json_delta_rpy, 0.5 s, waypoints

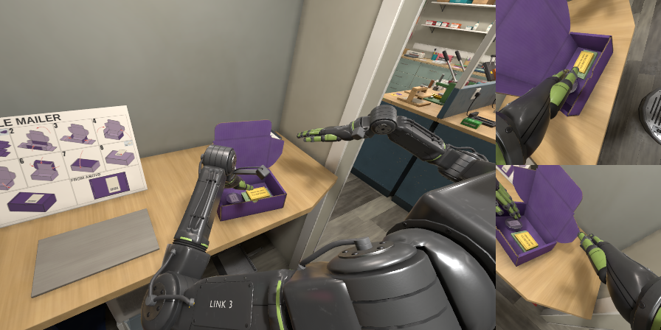R 511 -131 1043, 12 8 -99, 91 38 14, 30, tips 55 104 75, 27 143 97, 4 153 102, -17 145 97, -40 123 85. L 466 199 937, -21 5 -98, -80 56 20, 30, tips 56 -104 74, 27 -144 96, 4 -153 102, -17 -145 97, -39 -123 85. Base. Camera 8 404 1454, 73 -37 -58, -39 -91 10

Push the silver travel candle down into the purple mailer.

{"right": {"position": {"x": 7.2, "y": 86.9, "z": 78.6}, "rotation": {"roll": 3.1, "pitch": 1.3, "yaw": -12.3}, "grip": 0.30, "thumb": {"thumb_x": 0.1, "thumb_y": 0.4, "thumb_z": -0.1}, "index": {"index_x": 0.0, "index_y": 0.2, "index_z": -0.3}, "middle": {"middle_x": 0.0, "middle_y": 0.1, "middle_z": -0.2}, "ring": {"ring_x": -0.3, "ring_y": -0.3, "ring_z": 0.6}, "little": {"little_x": 0.4, "little_y": 0.0, "little_z": 0.6}}, "left": {"position": {"x": 5.8, "y": -1.4, "z": -60.1}, "rotation": {"roll": 0.0, "pitch": -0.3, "yaw": 0.1}, "thumb": {"thumb_x": 0.2, "thumb_y": 0.1, "thumb_z": 0.5}, "middle": {"middle_x": -0.1, "middle_y": 0.0, "middle_z": 0.0}, "ring": {"ring_x": -0.3, "ring_y": 0.3, "ring_z": 0.3}, "little": {"little_x": 0.0, "little_y": -0.1, "little_z": -0.1}}, "base": {"forward": 0.2, "left": 0.3, "turn_left": 0.0}}
